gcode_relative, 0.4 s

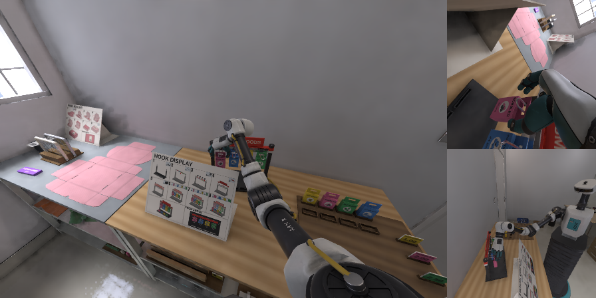R 638 -367 199, 25 -16 -96, 59 81 2, 60, tips 15 9 125, 24 84 126, 6 85 125, -10 40 66, -21 39 60. Base. Head -31 33. Camera 81 -50 672, 71 -43 -56, -51 -86 1

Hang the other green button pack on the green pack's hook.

G91 G1 X1.7 Y-1.4 Z1.7 A-0.4 B0.1 C3.3 S34.8
M100 (thumb) 0.1 5.9 0.0
M100 (index) 0.0 -9.2 0.1
M100 (middle) 0.0 -7.9 0.1
